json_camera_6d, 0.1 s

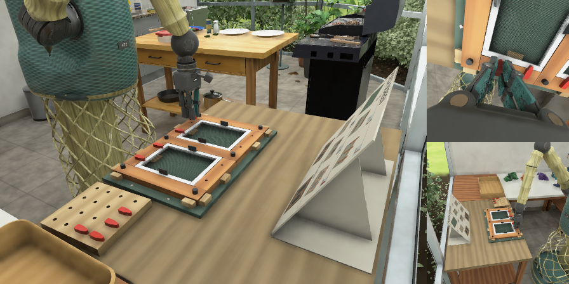R -78 -102 1078, 4 88 47, -52 42 -75, 13. Base. Camera 493, -5 -88 -48
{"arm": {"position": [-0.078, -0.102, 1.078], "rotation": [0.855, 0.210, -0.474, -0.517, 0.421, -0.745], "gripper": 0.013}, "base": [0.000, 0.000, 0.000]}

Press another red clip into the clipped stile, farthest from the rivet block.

{"arm": {"position": [-0.075, -0.105, 1.082], "rotation": [0.854, 0.210, -0.476, -0.518, 0.428, -0.741], "gripper": 0.000}, "base": [0.000, 0.000, 0.000]}
